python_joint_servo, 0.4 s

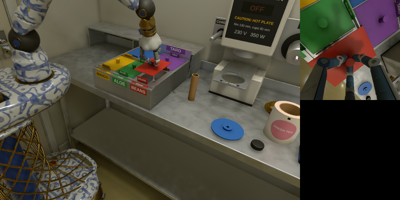R joints 61 29 3 92 20 51 -10, 392 -420 1041, 33 0 -95, 47 -87 16, 14, tips 0 -16 146, 13 8 146, -12 6 146. Torso joints 575. Base. Camera -358 -887 1425, 70 44 -56, 56 -83 5
arm.servo_j([1.067, 0.500, 0.045, 1.610, 0.342, 0.890, -0.177])
arm.gripper.move(0.014)
arm.move_thumb(0.000, -0.016, 0.146)
arm.move_index(0.013, 0.008, 0.146)
arm.move_middle(-0.012, 0.006, 0.146)
torso.move(0.575)
base.move(0.000, 0.000, 0.000)

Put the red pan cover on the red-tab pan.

arm.servo_j([1.136, 0.505, 0.093, 1.684, 0.445, 0.797, -0.288])
arm.gripper.move(0.015)
arm.move_thumb(0.000, 0.008, 0.132)
arm.move_index(-0.016, -0.010, 0.123)
arm.move_middle(0.016, -0.010, 0.123)
base.move(0.000, 0.000, 0.001)
